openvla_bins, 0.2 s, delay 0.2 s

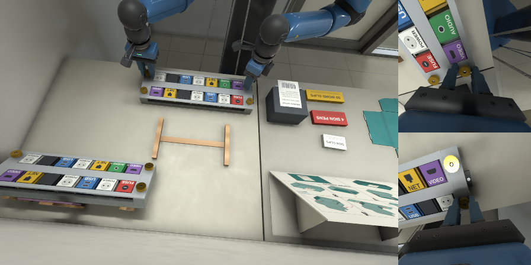R -191 -228 730, -6 40 91, -98 -18 2, 23. L 191 -189 737, -6 40 91, 58 -73 36, 34. Base. Camera 644, 6 -40 -91

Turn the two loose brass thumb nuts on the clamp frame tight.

128 128 128 133 96 52 93 128 128 128 128 129 130 36 128 128 128
